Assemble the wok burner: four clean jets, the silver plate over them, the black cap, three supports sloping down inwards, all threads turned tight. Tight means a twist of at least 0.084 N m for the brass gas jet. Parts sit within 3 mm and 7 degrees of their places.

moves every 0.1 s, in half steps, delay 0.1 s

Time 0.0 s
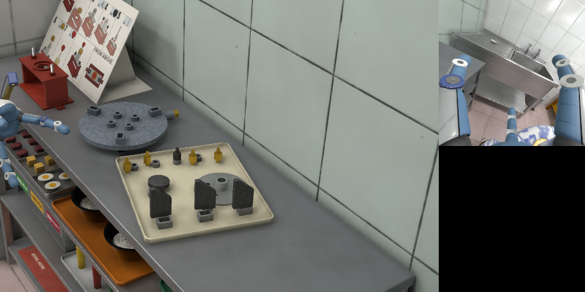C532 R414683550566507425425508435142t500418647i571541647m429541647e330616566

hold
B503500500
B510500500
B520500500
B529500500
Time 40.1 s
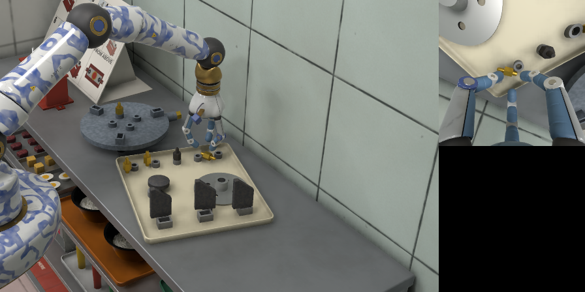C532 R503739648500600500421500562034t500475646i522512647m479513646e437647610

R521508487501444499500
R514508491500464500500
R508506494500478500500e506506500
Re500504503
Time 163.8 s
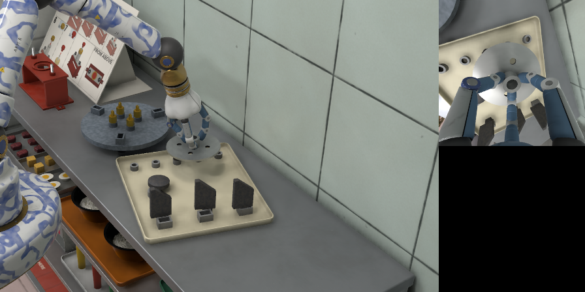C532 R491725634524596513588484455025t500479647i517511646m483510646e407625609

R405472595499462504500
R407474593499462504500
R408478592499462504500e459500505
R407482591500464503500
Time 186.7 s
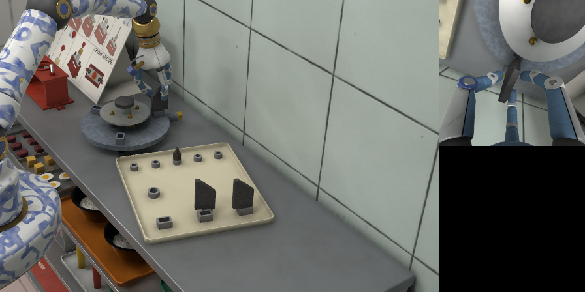C532 R469722691518598507453502588035t500474647i522513646m478513646e412642622

R490438490
R499450463500504497500
R507470435501506496500
R517484405501508493500
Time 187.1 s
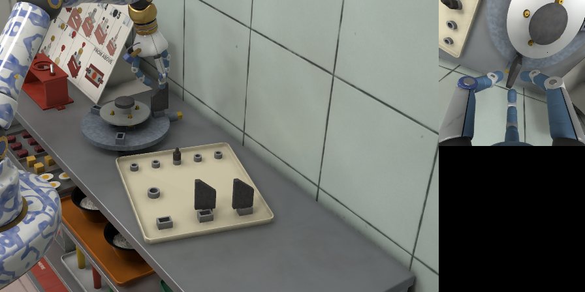C532 R469713684519598508455502589035t500474647i522513646m478513646e408632616

R524494384501510490500
R526500372501512490500
R528504371501512490500
R528506374503512489500
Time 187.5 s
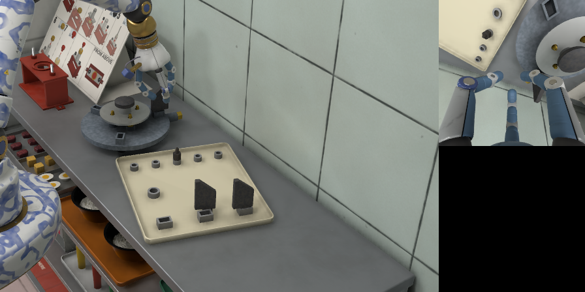C532 R474713658527596508462503593035t500474647i522513646m478513646e404619602

R531508374503512489500e485460444
R529508375501512490500
R529512375501512490500
R529512375503512489500
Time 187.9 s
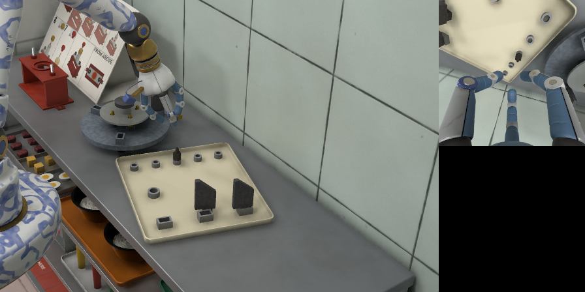C532 R481715632535593508470502595035t500474647i522513646m478513646e403611590

R531514374504512490500
R531514374504512490500
R532516378504512490500
R528516388504510490500
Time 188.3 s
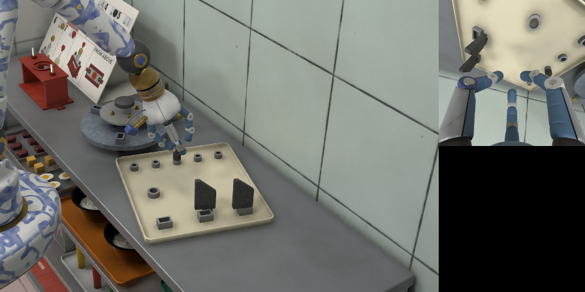C532 R488718605543590509479500598035t500474647i522513646m478513646e405607578

R525516402503510491500
R519514429501508493500
R513512455
R510506479
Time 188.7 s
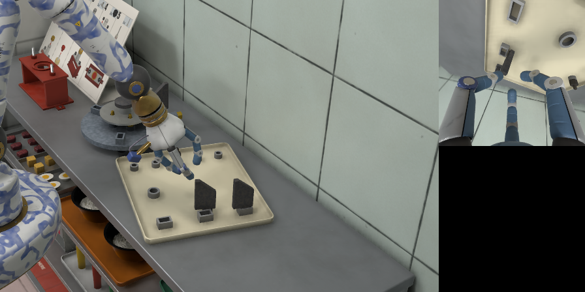C532 R492721589547588508483500599035t500474647i522513646m478513646e409606572

R504502493
hold
hold
R507514501
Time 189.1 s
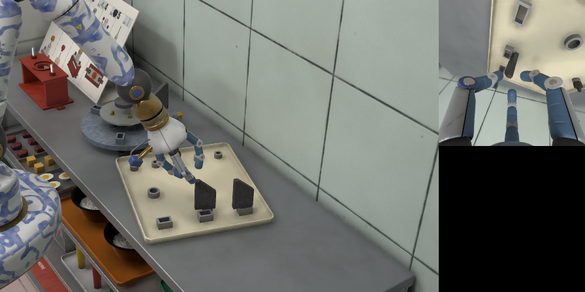C532 R493721588547588508484500599035t500474647i522513646m478513646e409606572

R514530505
R520542505500498500500
R523544505
R523542502
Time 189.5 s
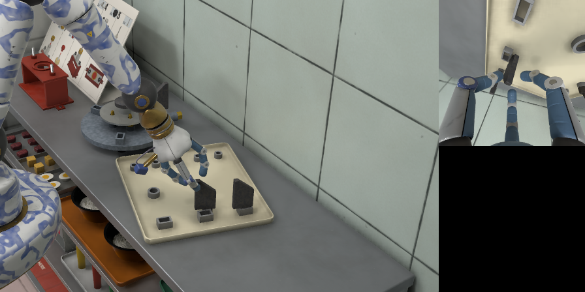C532 R496729589547588508483500598035t500474647i522513646m478513646e418610574

R521540504t500503500i498499500m502498500
R516530504t500505500i496498500m504497500
R510520501t500505500
Rt500505500i496498500m504498500
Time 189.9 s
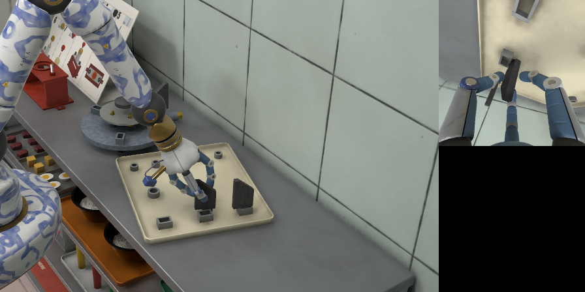C532 R500736590547588508483500598028t500479647i519511646m481511646e426614576

Rt500505500i496498500m504498500
Rt500505500i496498500m504498500
Rt500505500i496497500m504497500
R501500501t500501500i496497500m504497500
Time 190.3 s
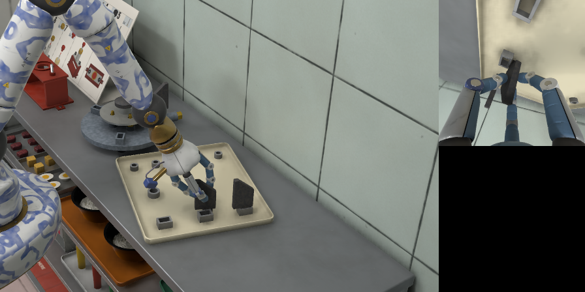C532 R500736590547588508483500598019t500483647i515510647m485509647e426614575

Ri496497500m500500499
Rt500500499i495497499m499500499
Ri495496499
Rt500506498i495496497m506496498
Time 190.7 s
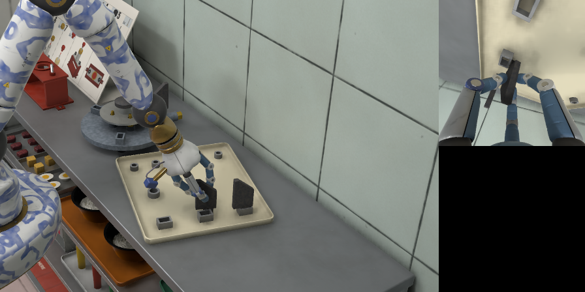C532 R500736590547588508483500598018t500482647i512508647m485509646e426614576

Rt500515493i486491491m516490491
Rt500522488i478486483m524486484
Rt500523487i479485483m521485485
Rt500523487i484485486m514486489
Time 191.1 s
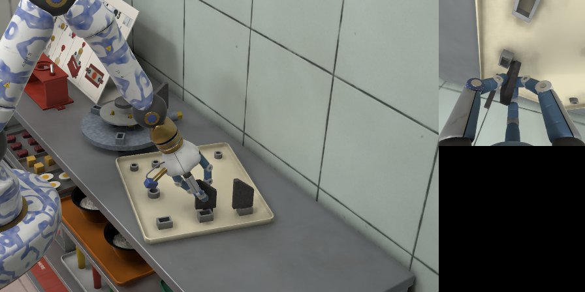C532 R500736590547588508483500598007t500485646i506507644m494507643e426614576

hold
R500496500t500522488i485484487
R500484500m512485490
R499468501
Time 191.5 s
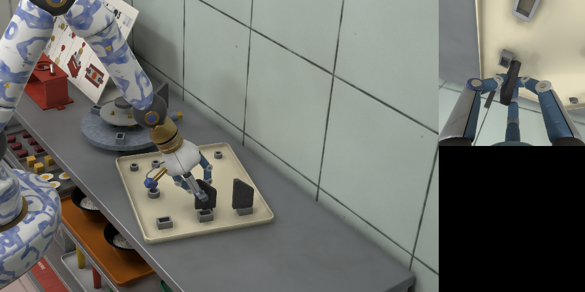C532 R500735590547588508483500598007t500484646i506507644m494507643e425614575

R490458510i486483486m512484489
R481452523500504500500
R464452549500508500500t500522487i486482487m511484489
R447454572500510500500
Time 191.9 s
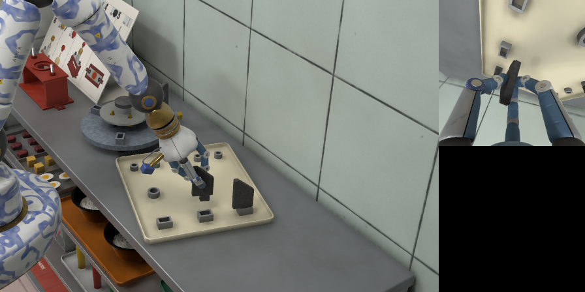C532 R496726595547588508485499599006t500484647i506506644m494506643e414610579

R439456586499512501500
R434454592500516503500t500523487i487482488m510484490e410500547
R431454597499520501500e413504541
R427456599499522501500e419510538
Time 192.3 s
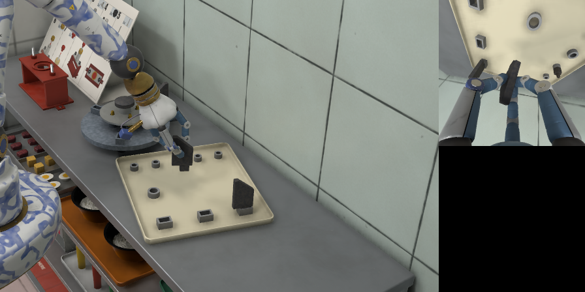C532 R482717614546589502496499600006t500484647i506506644m494506643e395609589

R425458603500520500500t500524486i489482487m509484490e424516538
R427460604500520500500
R428464603499522501500
R427468604499522501500i490482488m508483491
